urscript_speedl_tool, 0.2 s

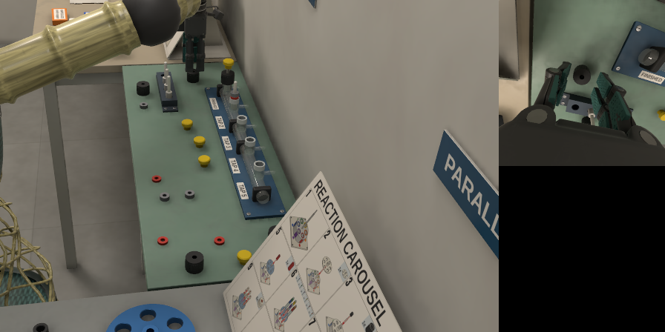R -102 820 1650, 0 100 0, 21 0 -98, 48. Camera 881, 4 58 82, 100 -7 0

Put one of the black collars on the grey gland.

speedl(in_tool([0.000, -0.001, 0.054, 0.00, 0.00, 0.00]), a=5)
rq_move(146)
